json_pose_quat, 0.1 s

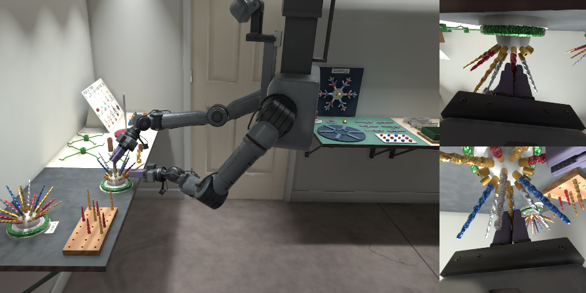R 754 70 905, 41 59 -70, -82 57 -1, 9. L 666 67 847, 99 0 -11, 1 99 15, 8. Base. Camera -51 1368 1594, 22 -90 -39, -97 -25 3
{"right": {"position": [0.754, 0.070, 0.905], "rotation": [0.348, -0.431, 0.814, 0.178], "gripper": 0.009}, "left": {"position": [0.666, 0.067, 0.847], "rotation": [0.663, 0.055, 0.745, 0.051], "gripper": 0.008}, "base": [0.000, 0.000, 0.000]}

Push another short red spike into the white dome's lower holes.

{"right": {"position": [0.752, 0.070, 0.902], "rotation": [0.345, -0.430, 0.814, 0.181], "gripper": 0.000}, "left": {"position": [0.668, 0.053, 0.846], "rotation": [0.654, -0.003, 0.750, 0.103], "gripper": 0.000}}
